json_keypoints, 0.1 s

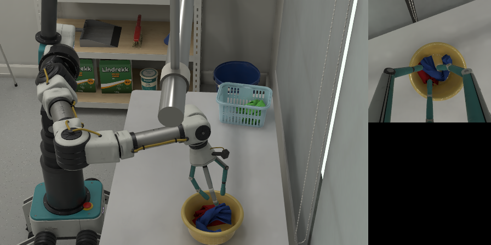R 567 -498 114, 26 -16 -95, -83 -54 -14, 43, tips 0 -28 199, 24 14 199, -24 14 199. Base. Camera 383 -1881 1475, 5 79 -61, 100 -6 0
{"arm": {"points": [535.3, -478.6, 228.0, 593.3, -480.9, 118.3, 540.6, -514.9, 109.5], "thumb": [0.0, -28.1, 199.4], "index": [24.3, 14.0, 199.4], "middle": [-24.0, 14.2, 199.2]}, "base": [0.0, 0.0, 0.000]}

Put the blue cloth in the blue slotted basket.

{"arm": {"points": [538.7, -481.6, 188.0, 596.8, -481.6, 78.3, 545.8, -518.4, 69.7], "thumb": [0.0, -27.9, 199.6], "index": [24.6, 14.2, 199.5], "middle": [-24.1, 14.3, 199.4]}, "base": [0.0, 0.1, 0.000]}
